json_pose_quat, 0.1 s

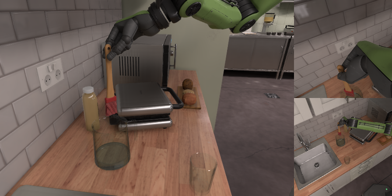R 571 -532 325, 71 -4 -71, -6 -100 0, 0, tips 15 38 124, 16 56 126, 6 45 63, -10 43 56. Camera 852 -114 429, -64 -65 -41, -71 70 0
{"arm": {"position": [0.571, -0.532, 0.325], "rotation": [0.010, 0.923, -0.031, 0.383], "gripper": 0.000, "thumb": [0.015, 0.038, 0.124], "index": [0.016, 0.056, 0.126], "middle": [0.006, 0.045, 0.063], "ring": [-0.010, 0.043, 0.056]}}

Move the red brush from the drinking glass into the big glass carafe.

{"arm": {"position": [0.572, -0.542, 0.327], "rotation": [0.016, 0.922, -0.035, 0.385], "thumb": [0.017, 0.049, 0.121], "index": [0.018, 0.045, 0.122], "ring": [-0.010, 0.043, 0.055]}}
